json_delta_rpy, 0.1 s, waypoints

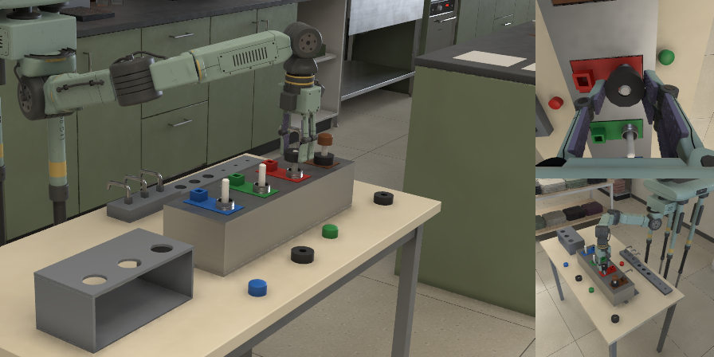R 803 188 178, 0 0 -100, 100 -9 0, 46. Base. Camera 1782 -1434 753, -51 80 -32, 83 56 5

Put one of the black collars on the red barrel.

{"arm": {"position": {"x": 0.0, "y": 0.0, "z": -17.0}, "rotation": {"roll": 0.0, "pitch": 0.0, "yaw": -0.6}, "grip": 0.31}, "base": {"forward": 0.2, "left": 0.2, "turn_left": 0.0}}
